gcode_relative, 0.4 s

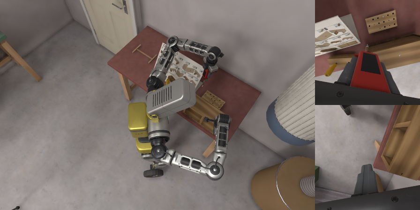R 415 -77 281, 0 0 -100, 22 98 0, 0. L 411 300 394, 0 1 -100, 30 -95 0, 42. Base. Camera 34 -481 1580, 2 43 -90, 100 -7 -2

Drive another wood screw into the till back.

T2 G91 G1 X-78.0 Y-54.8 Z-0.9 A0.0 B0.0 C0.0 S31.9
